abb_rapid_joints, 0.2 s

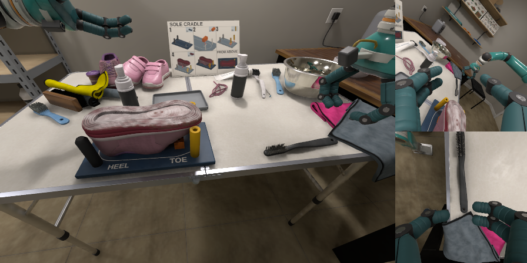R joints 89 85 -94 111 -92 62 -140, 428 -344 108, 0 -1 -100, 99 12 0, 33, tips 0 -26 130, 12 25 131, -12 24 130. L joints 57 32 -4 61 -63 83 -128, 594 111 275, 5 -100 -4, -76 -6 65, 64, tips 0 41 145, 12 -39 146, -12 -40 147. Torso joints 446. Base. Head -6 41. Camera 189 -9 294, 75 -8 -66, -10 -99 0
T_ROB_R: MoveAbsJ [88.8,84.6,-93.5,111.2,-92.4,62.1,-140.1], vmax, fine, tool0;
T_ROB_R: g_MoveTo 32.9;
T_ROB_R: Set_thumb [0.0,-25.7,129.6];
T_ROB_R: Set_index [11.5,24.6,130.6];
T_ROB_R: Set_middle [-11.5,24.2,130.4];
T_ROB_L: MoveAbsJ [57.4,31.5,-4.4,61.3,-63.1,82.8,-128.0], vmax, fine, tool0;
T_ROB_L: g_MoveTo 63.7;
T_ROB_L: Set_thumb [0.0,41.1,145.2];
T_ROB_L: Set_index [11.5,-39.5,146.3];
T_ROB_L: Set_middle [-11.5,-39.8,146.7];
Set_torso [445.8];
Set_base [0.0,0.0,0.0];
Set_head [-6.0,41.3];

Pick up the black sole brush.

T_ROB_R: MoveAbsJ [88.3,84.1,-93.6,110.8,-92.8,61.6,-139.9], vmax, fine, tool0;
T_ROB_R: g_MoveTo 32.7;
T_ROB_R: Set_thumb [0.0,-25.4,129.9];
T_ROB_R: Set_index [11.5,24.8,130.3];
T_ROB_R: Set_middle [-11.5,23.9,130.6];
T_ROB_L: MoveAbsJ [57.4,31.6,-4.4,61.3,-63.2,82.7,-128.0], vmax, fine, tool0;
T_ROB_L: g_MoveTo 64.1;
T_ROB_L: Set_thumb [0.0,41.8,144.9];
T_ROB_L: Set_index [11.5,-39.8,146.3];
T_ROB_L: Set_middle [-11.5,-39.7,146.8];
